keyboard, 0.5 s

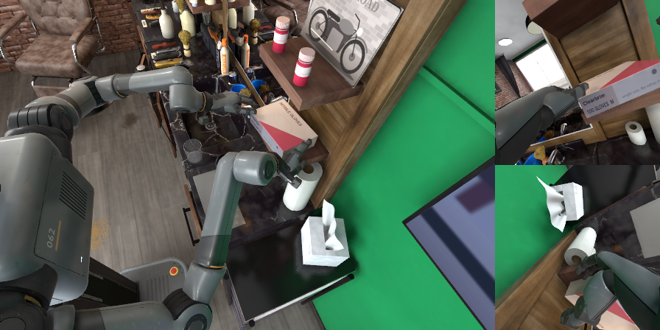R 185 583 444, 71 0 70, -1 100 1, 72, tips 17 3 123, 28 91 125, 6 91 125, -17 91 121. L 4 647 639, 47 88 5, -72 41 -56, 4, tips 71 -87 86, 29 -104 121, 6 -110 128, -18 -104 122. Camera 1851, 3 83 56, 100 -4 0

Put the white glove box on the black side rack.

R> a29 s2 e4 L> a9 f1 s5 e4
